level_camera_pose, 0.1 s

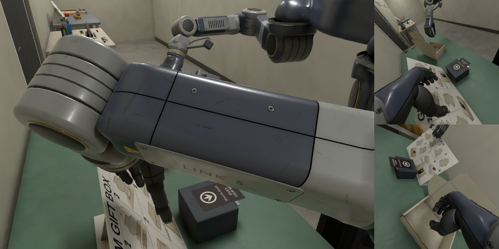R -55 347 814, -1 100 0, -47 0 -88, 22, tips 15 28 124, 21 66 126, 4 66 125, -13 66 121, -28 68 109. L -45 278 302, 24 97 1, 25 -5 -97, 72, tips 15 -3 124, 21 -90 125, 4 -90 125, -12 -90 122, -27 -90 109. Base. Camera 1328, -1 48 88, 100 2 0
R486587453499600500453500412022t500500500i500500500m500500500r500500500l500500500 L489570326524597501525495403072t500500500i500500500m500500500r500500500l500500500 B500500500

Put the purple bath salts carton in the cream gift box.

R486587453499600500453500412023i500499500 L484563314521598502534495406071l500498500
